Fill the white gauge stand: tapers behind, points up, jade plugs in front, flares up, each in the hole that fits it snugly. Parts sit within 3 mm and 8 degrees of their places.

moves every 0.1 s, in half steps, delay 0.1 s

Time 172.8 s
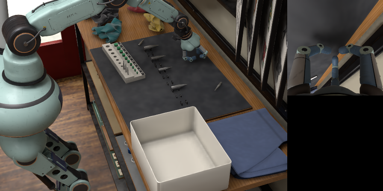C538 R556772670542589519575454547022t500481632i516510633m484509633e466667625

R500500500458410480500
R500500500458410480500
R500500500458410480500
R500500500458410480500
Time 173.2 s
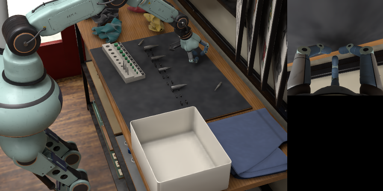C538 R556772670542589520519470594022t500481632i516510633m484509633e466667625

R500500500456410480500
R500500500456410480500
R500500500458410480500
R500500500458412480500
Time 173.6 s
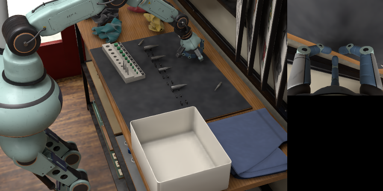C538 R556772670542589520451504587022t500481632i516510633m484509633e466667625

R500500500458412480500
R500500500457410482500
R501500498457408482500
R500500500458410480500
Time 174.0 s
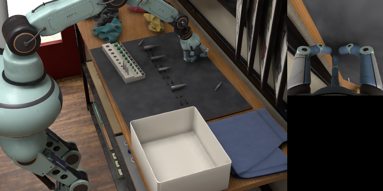C538 R556772670541589520412534532022t500481632i516510633m484509633e466668625

R500500500462420481500
R500500500476450489500
R500500500493484496500
hold
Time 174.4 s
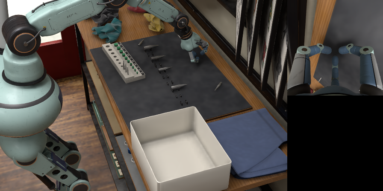C538 R556772670542589519413545480022t500481632i516510633m484509633e466668625

hold
hold
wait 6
B500501500
B500504500
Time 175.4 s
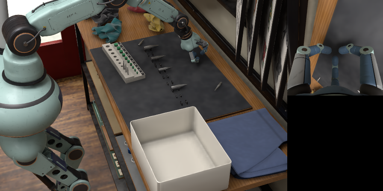C538 R556772670542589520413545480022t500481632i516510633m484509633e466667625

B500508500
B500513500
B500518500
B501521500
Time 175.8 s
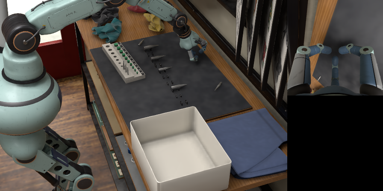C538 R554772676542589520413545480022t500481632i516510633m484509633e464667630

B501525500
B500528500
B500531500
B501532500
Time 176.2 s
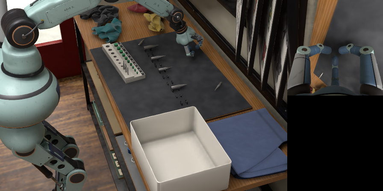C538 R550772686542589520413545480022t500481632i516510633m484509633e460667641

B501534500
B501537500
B500538500
B500538500
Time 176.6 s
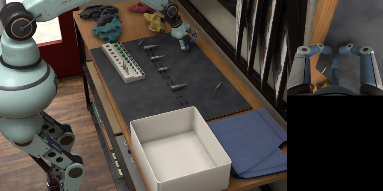C538 R544772704542589519413545480022t500481632i516510633m484509633e455667656

B501536500
B501536500
B501535500
B500534500
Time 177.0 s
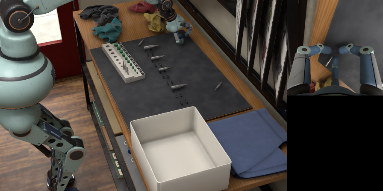C538 R539772718542589519413545480022t500481632i516510633m484509633e449667672

B500531501
B501528501
B501524500
B500522499
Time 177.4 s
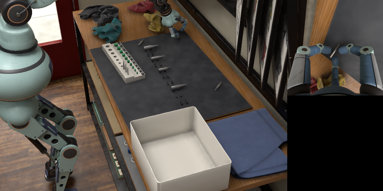C538 R535772730542589519413545480022t500481632i516510633m484509633e445667684

B500518500
B500513500
B500509500
B500505500
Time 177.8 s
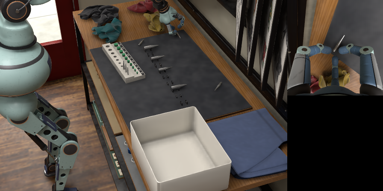C538 R533772735542589519413545480022t500481632i516510633m484509633e443667689

hold
hold
hold
R509510484495500509500
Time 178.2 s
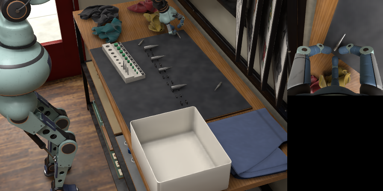C538 R533772735542589520413545480022t500481632i516510633m484509633e443667690

R515518467491502518500
R517520467490502522500
R513520475490500522500
R508520486491500518500
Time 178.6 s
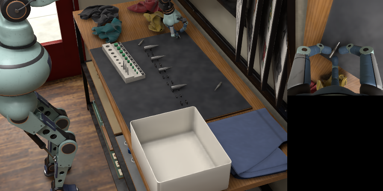C538 R536777728526596512407528478022t500481632i516510633m484509633e446681687

R504518495494502513500
R500510500498500508500
R498504499
R500502500500500500500
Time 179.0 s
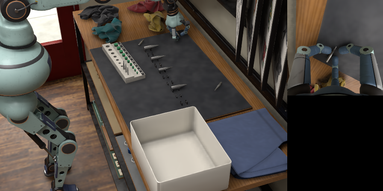C538 R536779727521597510405523477022t500481632i516510633m484509633e447692687

hold
hold
R500498500
hold
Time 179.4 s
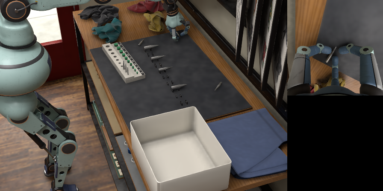C538 R536779727522597510405523477022t500481632i516510633m484509633e447692687

R500500500
R499502502
R499504502
R500504500
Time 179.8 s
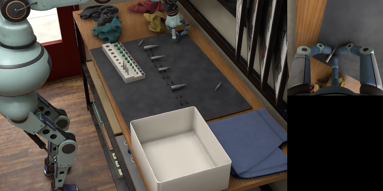C538 R536779728522597510405523477022t500481632i516510633m484509633e447693687

hold
R500502500
R500504500
R500504500
R500506500
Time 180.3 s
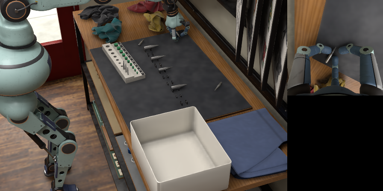C538 R536780727522597510405523477022t500481632i516509632m484509633e447693687

hold
R500500500
Ri501500502
hold
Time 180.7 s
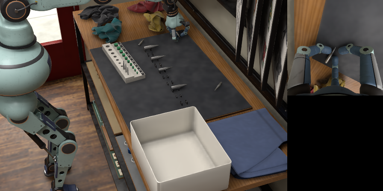C538 R536780727522597510405523477021t500481632i516509632m484509633e447693687

hold
hold
R501502502i501501501
R501502502498500499500t500501500i500500501
R501502502494502498500t500503499i495497498m505497497
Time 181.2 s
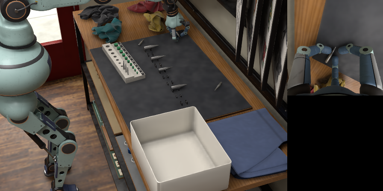C538 R536779728522597509405523477022t500481632i516510633m484509633e446694687

R501504502492502498500t500508496i489494493m511494493
R501504502t500511493i485491488m516491488
R502502499t500509495i489493492m512493492
Rt500496504i506504505m494504505
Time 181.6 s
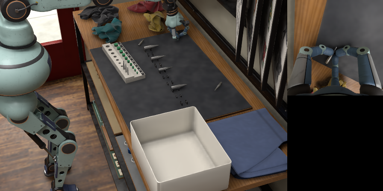C538 R536780728523597506405524477000t500490627i507502626m493503626e446698688

hold
Rt500496504i504504505m496503505
Rt500503502i498499502m502499502
R500504500t500501502i497498501
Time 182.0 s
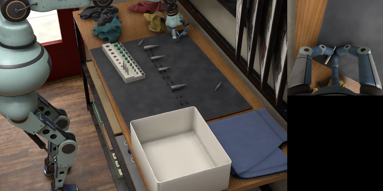C538 R537780728523597506406524477011t500486631i512507632m488507632e446698688

R498506499t500498501i496498500m504497500
Ri496498500m504497500
Ri496498500m504497500
Ri496498500m504498500
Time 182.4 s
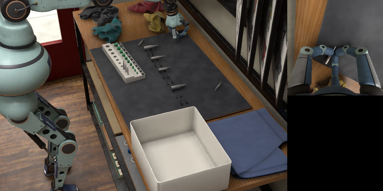C538 R537780728523597506406524477004t500486631i507504633m493503633e446698688

Rt500503499i496498496m505498496
hold
Rt500504499i495498496m505498496
hold
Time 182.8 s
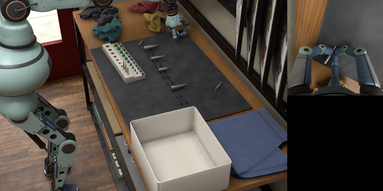C538 R537780728523597506406524477002t500486631i506503631m494503632e446698688

R498506499
hold
hold
hold
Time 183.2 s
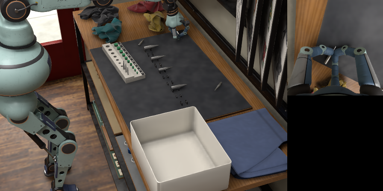C538 R537780728523597506406524477001t500488631i506503632m494503632e446698688

Rt500503499i495498497m505497496
Rm506497496
Rt500502500i493497496m507496495
Rt500502500
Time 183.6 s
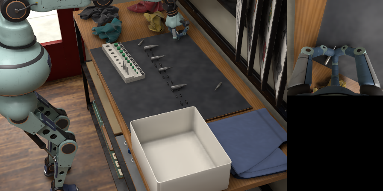C538 R536780728523597506406524477000t500490630i506502632m494503632e446698688

Ri492497495m508496494
Rt500503499m508496494
Rt500499500i497499496m504499496
R500502500t500494502i505504500m495504499
